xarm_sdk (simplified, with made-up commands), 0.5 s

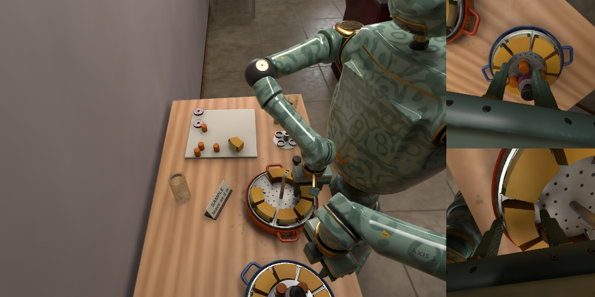R 287 47 74, 0 0 -100, 96 -26 0, 58. L 421 301 226, 0 0 -100, -3 100 0, 36. Base. Camera 648 454 867, -15 -65 -75, -95 30 -7
right.set_servo_cartesian([287.0, 47.0, 73.8, -180.0, 0.1, 74.8])
right.set_gripper_position(449)
left.set_servo_cartesian([420.9, 301.3, 226.5, -179.8, -0.1, -178.4])
left.set_gripper_position(275)
base.move(0.0, 0.0, 0.0)

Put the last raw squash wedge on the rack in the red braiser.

right.set_servo_cartesian([288.7, 43.6, 103.8, -179.9, 0.1, 75.1])
right.set_gripper_position(447)
left.set_servo_cartesian([420.7, 301.0, 226.8, -179.7, -0.1, -178.4])
base.move(0.1, -0.1, 0.0)
